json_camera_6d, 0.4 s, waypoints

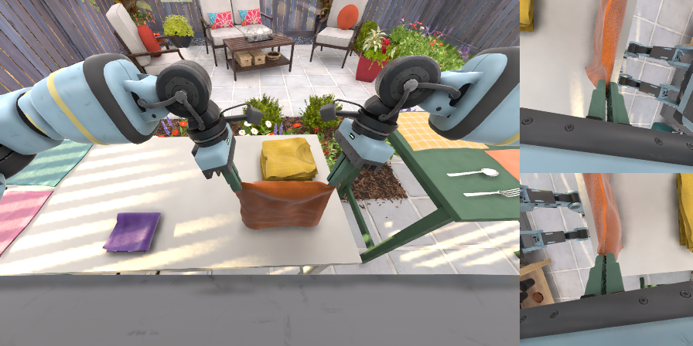R 170 14 402, -25 74 62, -4 -65 76, 3. L -53 24 397, 27 73 63, 2 65 -76, 5. Base. Head 0 52. Camera 1363, 0 -62 -78
{"right": {"position": [0.170, 0.014, 0.402], "rotation": [-0.967, -0.165, -0.194, -0.042, -0.648, 0.761], "gripper": 0.003}, "left": {"position": [-0.053, 0.024, 0.397], "rotation": [0.962, -0.223, -0.159, 0.024, 0.648, -0.762], "gripper": 0.005}, "base": [0.000, 0.000, 0.000], "head": [-0.001, 0.899]}

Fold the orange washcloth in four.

{"right": {"position": [0.119, 0.022, 0.364], "rotation": [-0.969, -0.188, -0.162, -0.015, -0.606, 0.796], "gripper": 0.004}, "left": {"position": [-0.107, 0.027, 0.362], "rotation": [0.967, -0.201, -0.156, -0.002, 0.607, -0.794], "gripper": 0.004}, "base": [0.000, 0.000, 0.000], "head": [0.001, 0.898]}
